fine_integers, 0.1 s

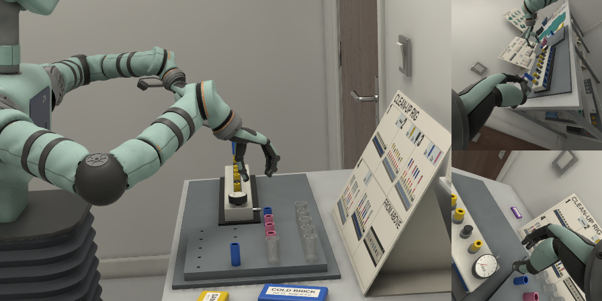R 582 -156 122, 6 2 -100, 95 31 7, 37, tips 12 15 105, 20 64 106, 6 64 105. L 429 287 145, 17 -20 -97, -62 74 -26, 0, tips 28 -65 80, 24 -92 102, 5 -34 53. Base. Camera 549 -1659 576, -2 97 -26, 100 0 -7
58209,-15649,12163,18213,25081,834,3682,1226,1469,10490,2001,6447,10580,558,6375,10533,42851,28743,14460,-10356,28480,-3769,0,2773,-6545,7963,2424,-9217,10214,454,-3357,5348,0,0,0

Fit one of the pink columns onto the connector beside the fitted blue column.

58849,-20623,11644,18238,25061,785,3698,1241,1396,10485,1997,6454,10577,554,6382,10529,42858,28733,14459,-10356,28479,-3745,0,2778,-6637,7930,2436,-9205,10199,454,-3413,5318,-3,0,0
